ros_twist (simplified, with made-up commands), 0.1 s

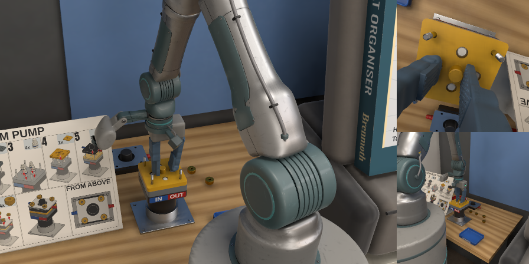R 463 133 161, 0 1 -100, -6 100 1, 28. Base. Camera -619 366 1086, 77 -24 -59, -26 -96 5

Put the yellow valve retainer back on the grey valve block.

twist: {linear: {x: 0.000, y: 0.000, z: 0.000}, angular: {x: 0.00, y: 0.00, z: 0.00}}
gripper: {position: 0.028}
cmd_vel: {linear: {x: 0.000, y: 0.000}, angular: {z: 0.00}}
